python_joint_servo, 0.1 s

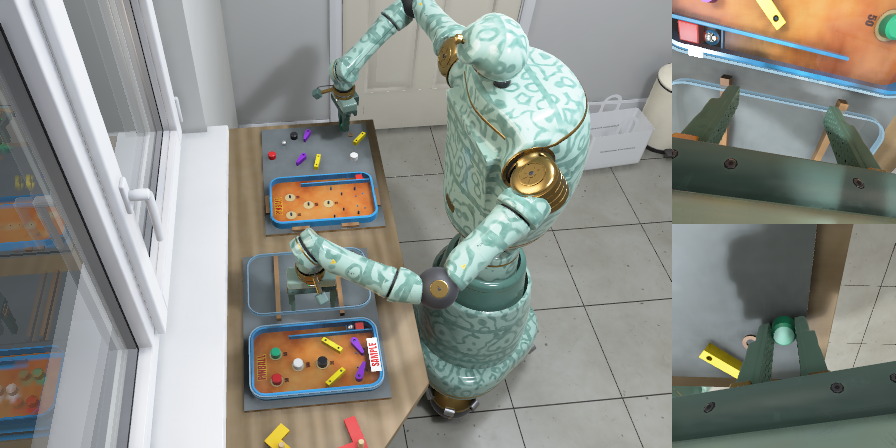R joints 28 91 -52 110 98 -68 34, 331 -485 27, 0 1 -100, 12 -99 -1, 23. L joints 65 25 -49 73 99 -129 -19, 579 217 90, -1 0 -100, 99 -14 -1, 84. Torso joints 302. Base. Camera 735 1130 1425, -15 -65 -75, -97 23 0
right.servo_j([0.483, 1.593, -0.916, 1.925, 1.704, -1.190, 0.595])
right.gripper.move(0.023)
left.servo_j([1.137, 0.434, -0.854, 1.275, 1.734, -2.245, -0.327])
left.gripper.move(0.084)
torso.move(0.302)
base.move(0.000, 0.000, 0.000)

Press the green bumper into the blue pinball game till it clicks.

right.servo_j([0.482, 1.593, -0.917, 1.926, 1.703, -1.189, 0.595])
right.gripper.move(0.000)
